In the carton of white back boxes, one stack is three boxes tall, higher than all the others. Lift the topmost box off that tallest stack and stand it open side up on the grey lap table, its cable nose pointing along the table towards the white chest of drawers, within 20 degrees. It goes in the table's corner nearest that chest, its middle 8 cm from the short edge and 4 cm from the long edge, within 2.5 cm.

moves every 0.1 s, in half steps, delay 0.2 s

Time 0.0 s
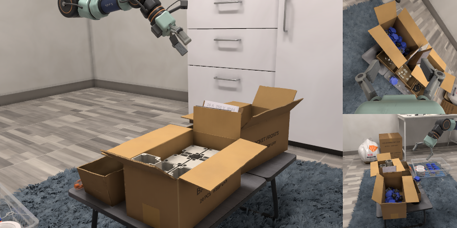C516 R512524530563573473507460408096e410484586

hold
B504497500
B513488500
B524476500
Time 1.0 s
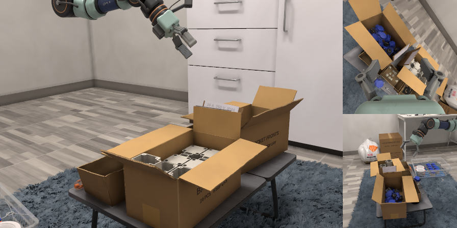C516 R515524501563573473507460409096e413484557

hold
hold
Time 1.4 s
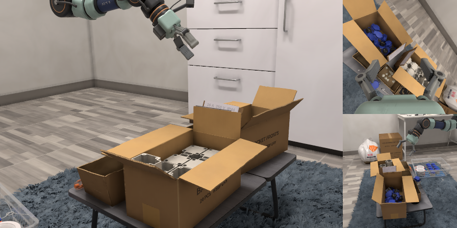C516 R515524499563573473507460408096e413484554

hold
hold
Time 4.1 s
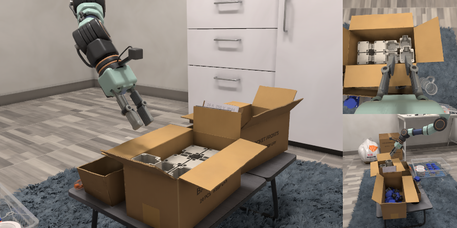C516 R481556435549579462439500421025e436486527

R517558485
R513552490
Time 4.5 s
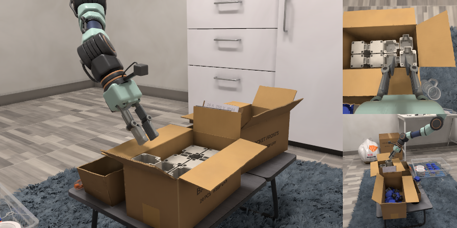C516 R485567433549579462439500421025e439484518

R505524496
R501512498
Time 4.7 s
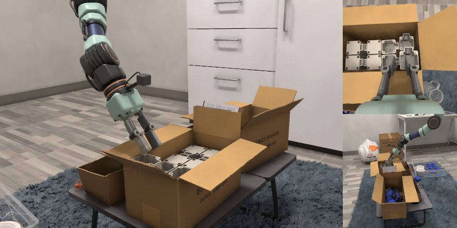C516 R486571432549579462439500421025e441483515

R500504500
hold
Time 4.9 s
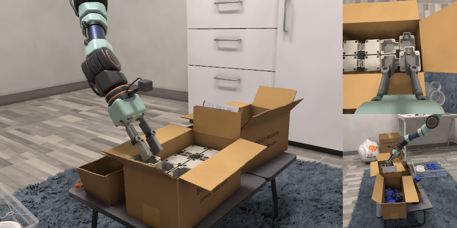C516 R486573431549578462439500421025e441482513

R500500500502500501475
hold
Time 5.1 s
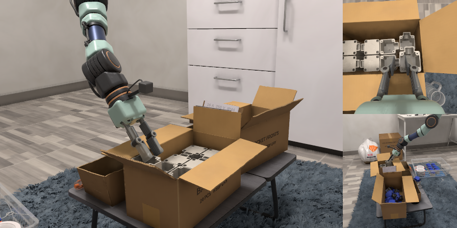C516 R486573432549579462439500421025e441482513

hold
hold
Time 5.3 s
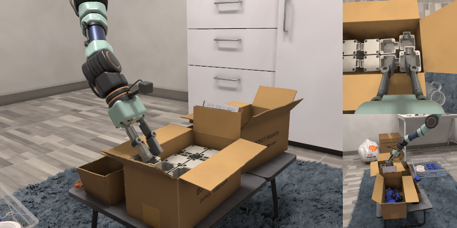C516 R486573431549579463439500421023e441482513

hold
hold
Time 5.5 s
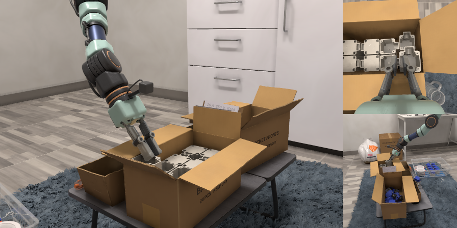C516 R486573431549579463439500421002e441482513

R500498500
R500482500
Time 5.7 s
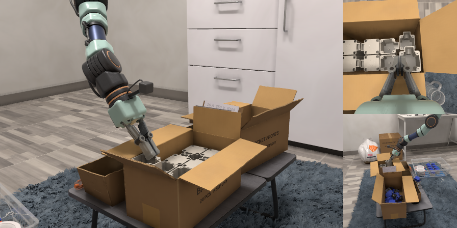C516 R486573432549579463439500421001e441482513

R500464500
R502442501
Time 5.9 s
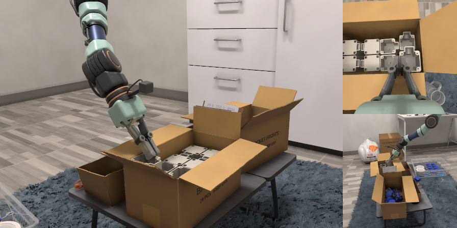C516 R486572431549579463439500421001e441482514

R502428501
R502436501
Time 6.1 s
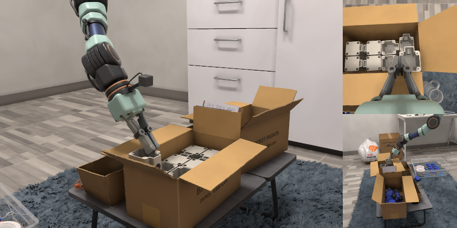C516 R486566432548579463439500421001e440484518

R502452501
R503474500
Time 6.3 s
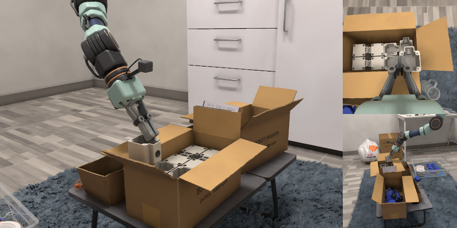C516 R486559432548579463439500421001e439485522

hold
hold
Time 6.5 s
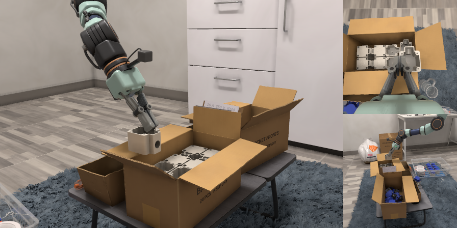C516 R486555432549579463439500421001e438485524

R498500499
R498500503
R497498520
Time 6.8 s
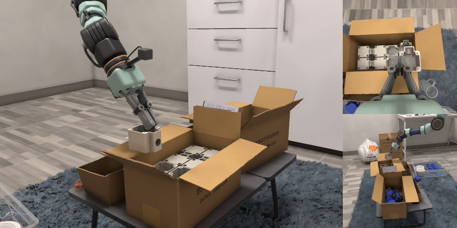C516 R486555432549579463439500421001e438485524

R497498543500496500500
R495500572500486500500
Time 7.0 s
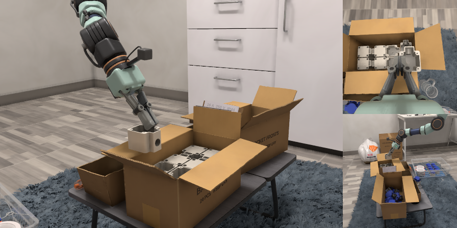C516 R486555433549579463439500421001e438486525

R492500589500476500500
R492498595498468499500
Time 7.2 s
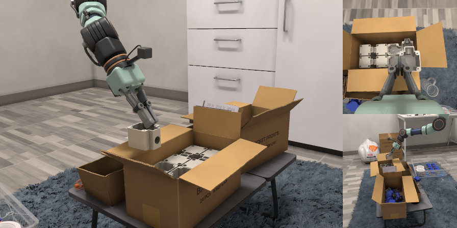C516 R486555438549579464441500419001e436487532

R492498592498464499500
R494500594501460498500
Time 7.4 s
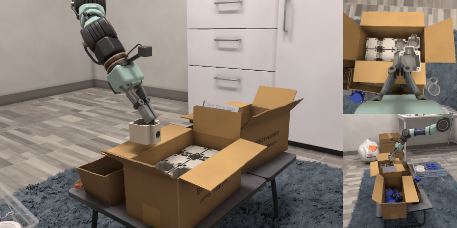C516 R485555448552579468449500414001e434487539

R494500596503460500500
R497500596501460498500
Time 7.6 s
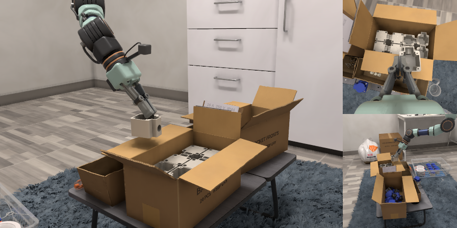C516 R484554458556579475461499408001e432487545

R500502596500462500500
R502504595500462500500
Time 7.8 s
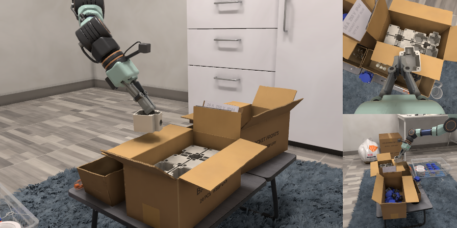C516 R483554468559579484475500403001e431487550

R504506596503460500500
R508508595503460500500
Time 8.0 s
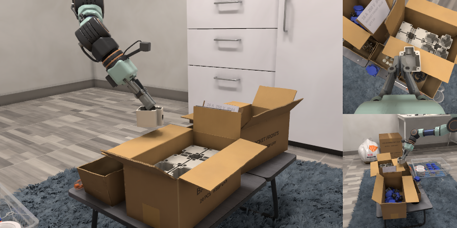C516 R483555478561579492488499401001e430486555

R510508591501462498500
R514510594501462498500
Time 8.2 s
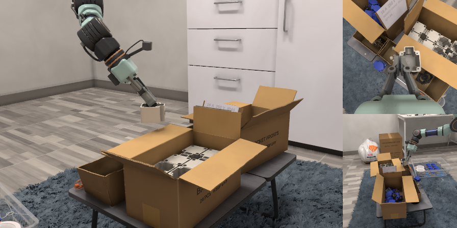C516 R484555489561579501502500400001e428486559

R516512593500462500500
R522514590500462500500
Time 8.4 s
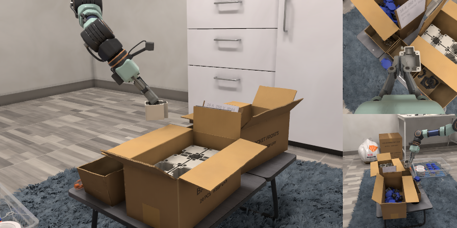C516 R485556499561579510516500401001e426485562

R524516590501462498500
R528518588501462498500
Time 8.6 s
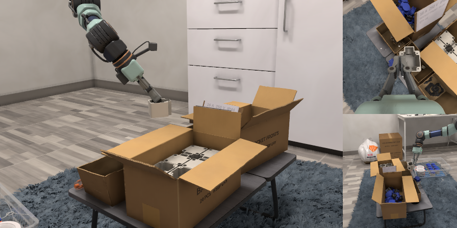C516 R487558508558579517529499404001e423484563

R532522586501462498500
R533526581501462498500
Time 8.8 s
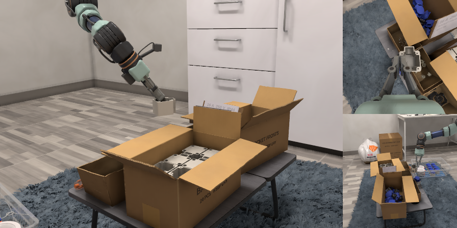C516 R490559518555579526543500410001e419484562

R535530580503462500500
R537538579500464500500
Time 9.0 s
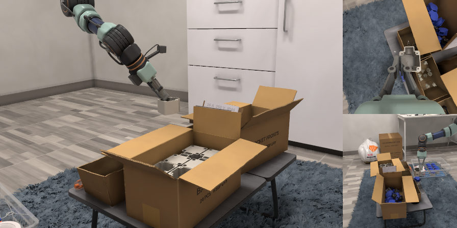C516 R493562527551579533555500416001e417484559

R541548577500468500500
R540554569501478498500
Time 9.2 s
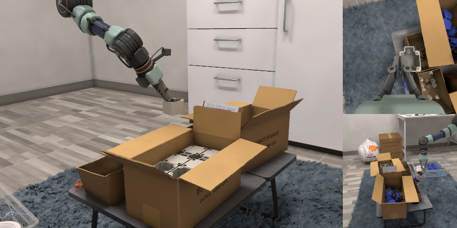C516 R497566536546579540566500425001e417485554

R537556556501490498500
R528548539
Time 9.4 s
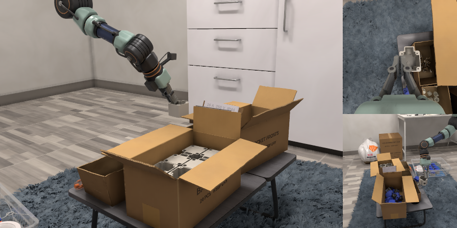C516 R501571544541579545574500432001e421486548

R519536525
R510520510500500500500
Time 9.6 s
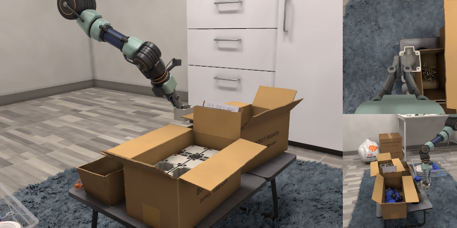C516 R505577550540579546576500434001e424487545

hold
R501500498
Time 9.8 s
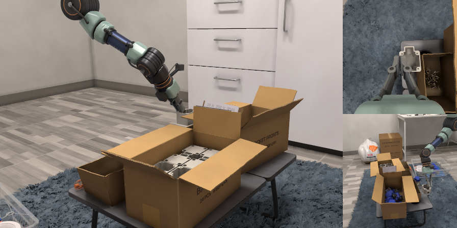C516 R506580552540579546575500434001e426487544

hold
R503502500
